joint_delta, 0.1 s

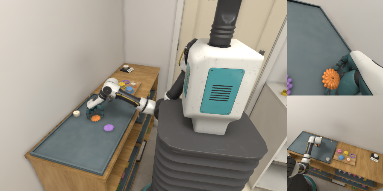R joints 17 -1 99 11 -79 -20, 525 -184 27, 1 0 -100, 93 36 1, 34, tips 15 11 125, 15 77 126, 7 43 70, -10 40 62, -21 39 56. Torso joints 358. Base. Camera 171 539 650, 9 -85 -52, -99 -13 4

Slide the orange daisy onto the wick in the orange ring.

R499500501501501500485t500507500i500494499m500500497r500501498l500500499 B500500500
